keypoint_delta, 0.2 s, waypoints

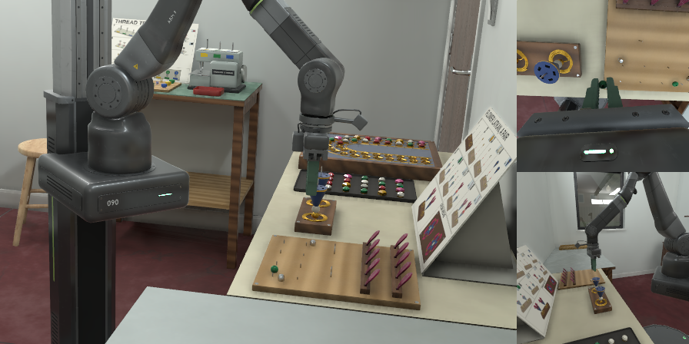R 132 430 1439, 0 100 0, -2 0 -100, 12. Base. Camera 538, 2 27 96, 100 -6 0

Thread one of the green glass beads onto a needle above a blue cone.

R522474609502500488499500512 B501500500
